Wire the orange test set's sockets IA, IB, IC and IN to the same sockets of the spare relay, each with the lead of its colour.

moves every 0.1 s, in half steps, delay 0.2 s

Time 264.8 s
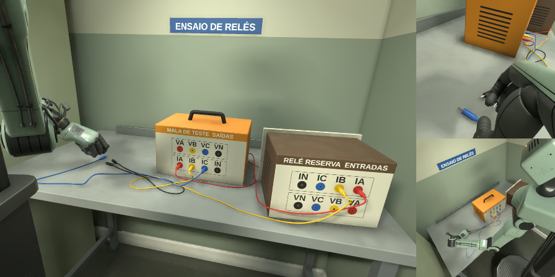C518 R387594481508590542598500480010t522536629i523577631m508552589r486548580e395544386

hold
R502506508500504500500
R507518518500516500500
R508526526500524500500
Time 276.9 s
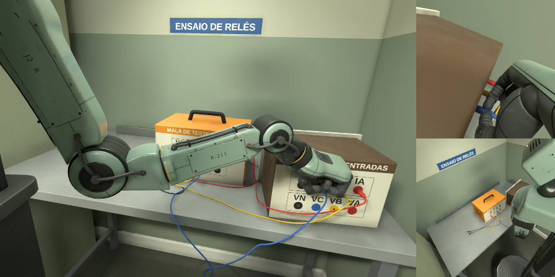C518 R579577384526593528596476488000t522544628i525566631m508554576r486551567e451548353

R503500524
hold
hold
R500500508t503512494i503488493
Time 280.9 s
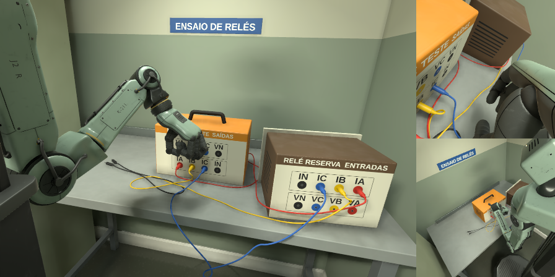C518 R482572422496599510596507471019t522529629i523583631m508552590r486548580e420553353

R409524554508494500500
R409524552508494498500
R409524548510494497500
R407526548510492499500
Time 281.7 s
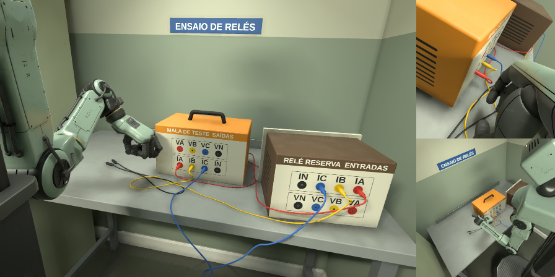C518 R443582446500598520598504481019t522529629i523583631m508552590r486548580e417553354

R415528559512488499500
R418528561514488499500
R420526561514488497500
R429522554510488497500
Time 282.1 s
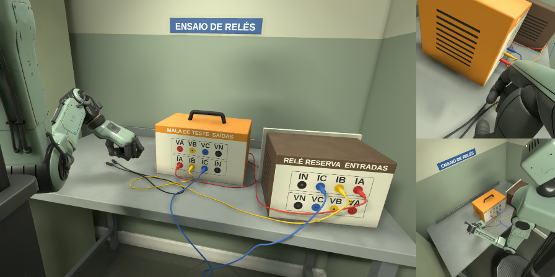C518 R425588458502596529599502488019t522529629i523583631m508552590r486548580e414553360

R441518548508490500500
R454514537508492502500
R469510526506494502500
R485504513
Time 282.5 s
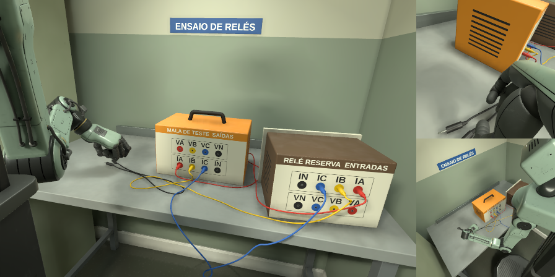C518 R409593470502593536600500496019t522529629i523583631m508552590r486548580e409551367

hold
hold
hold
R503512512
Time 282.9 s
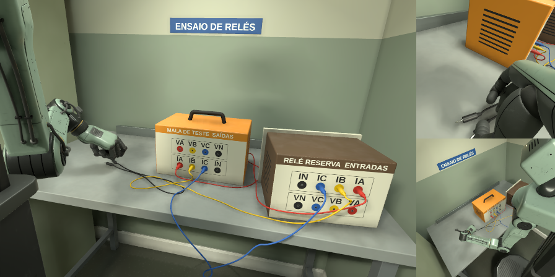C518 R405594474500592538600500499019t522529629i523583631m508552590r486548580e408551369

R505524524
R506528528
R506528526
R503526516502498500500
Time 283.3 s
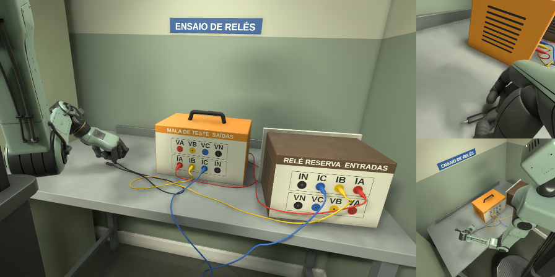C518 R406598477500592538600500499019t522529629i523583631m508552590r486548580e408550371

R500524504
R500522498
R500516500
R500510500
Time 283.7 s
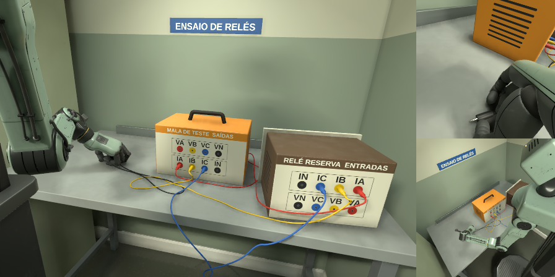C518 R406604480500592539600500500019t522529629i523583631m508552590r486548580e407550374

hold
hold
Rt500503500i500497500
Rt500505500i501495500
hold
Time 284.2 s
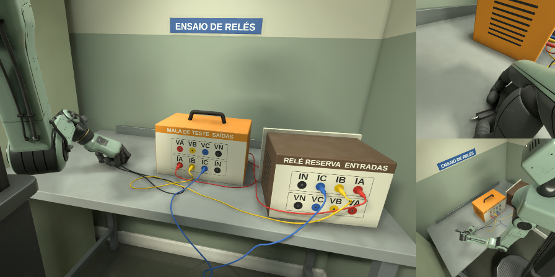C518 R406604480500592539600500500019t522530628i523583630m508552590r486548580e407550374

Ri500496500
Ri500496501
Ri500496501
Rt499503501i500496501
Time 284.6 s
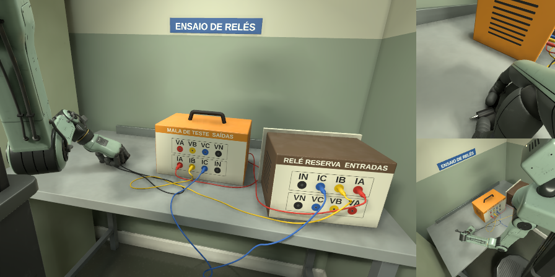C518 R406605480500592539600501500012t523534628i523577630m508552590r486548580e407550374

Rt499504500i500495500
Ri500495500
Rt499504500i500495500
Ri500498500
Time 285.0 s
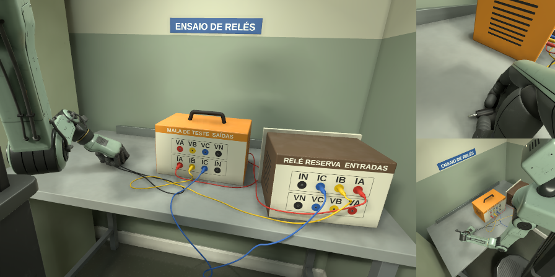C518 R406605480500592539600500500006t523537628i524572630m508552589r486548580e407550374

Ri500501500
Rt500503499i501496498m500500499r500500499
Rt501512494i503486493m500500497r500501497
Rt502521489i504478487m500500496r500500496
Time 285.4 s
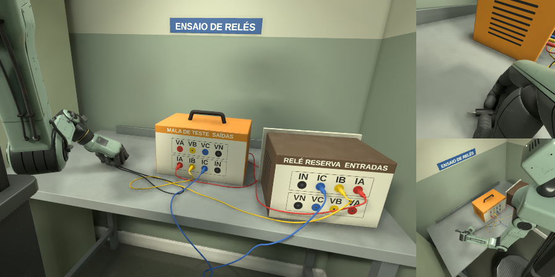C518 R406605480500592539600500500003t523539628i524571630m508552589r486548580e407550374

Rt502523488i504479487m500500496
R502498500t502523488i503480487m500500496r500500497
R502490500i504479487m500500496r500500497
R500478500t502521488i504480487m500500496r500500497
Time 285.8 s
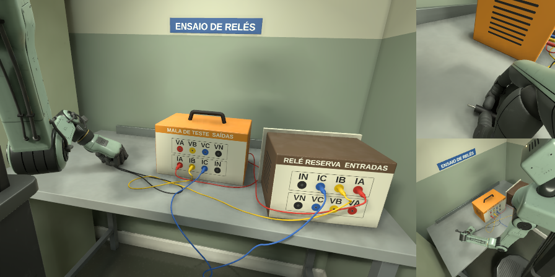C518 R406605480500592539600500500000t524542627i526566629m508552585r486548576e407550374

R500468500t501517491i503483490m500500496r500501497
R511466485498502502500t501513493i503487492m500500496r500501497
R534470462494506504500t500509495i502490494m500500496r500501497
R553474443490510509500t500511495i502489494m500500497r500501497
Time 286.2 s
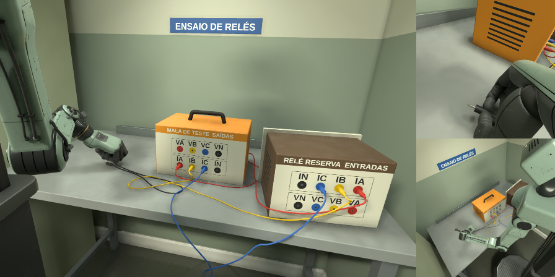C518 R407600479500592539600501500000t523543628i525566630m508553580r486549572e407550373

R562474432489512511500t501513493i503487492m500501497r500501497
R568474428487512511500t501516491i503485490r500501498
R568474428487510511500t502518490i504483489m500501499r500502498
R570474430487510511500t502521488i504481487
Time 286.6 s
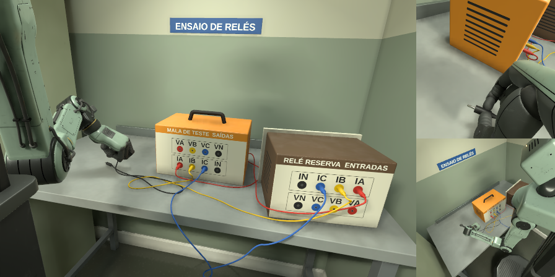C518 R418593466496594533599507492000t523542628i525566630m508553576r486550568e412552365

R574474431487510513500t503523486i505479485r500501500
R580476437489510513500
R585478443489510511500
R587478451491510511500
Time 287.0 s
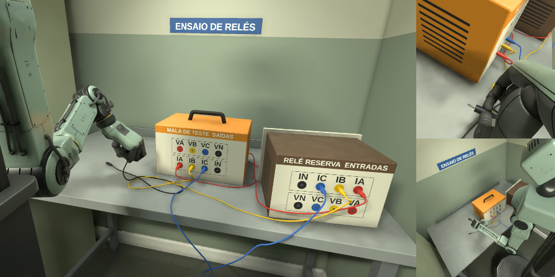C518 R433588450488596524597516484000t523543628i525566630m508554575r486552567e416553356

R592480458492510508500
R598482464494508508500
R600484470498508508500
R601486474502508506500
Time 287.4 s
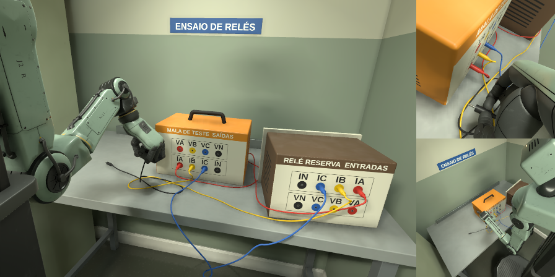C518 R453583439481596520594524476000t523543628i525566630m508554575r486552567e418553352

R603490476504506504500
R603492478506506504500
R603494480506506504500
R603500480506504504500
